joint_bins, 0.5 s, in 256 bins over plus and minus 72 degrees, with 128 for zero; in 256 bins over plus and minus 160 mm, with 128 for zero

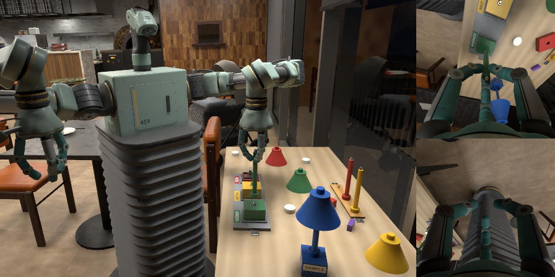R joints 126 74 -102 120 -118 131 -7, 354 -380 288, 0 0 -100, -99 -13 0, 33, tips 0 -25 147, 21 13 147, -21 12 147. L joints 101 37 -89 111 -117 114 135, 453 151 219, 0 0 -100, -15 99 0, 8, tips 0 14 146, 10 -5 147, -10 -5 146. Torso joints 332. Base. Camera 1052 -424 559, -78 53 -32, 57 82 -3

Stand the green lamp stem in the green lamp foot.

128 128 128 128 128 128 128 60 128 128 128 128 128 128 128 128 128 125 128 127 129 126 126 130 0 128 128 128 128 128 128 128 128 128 128 128 128 128
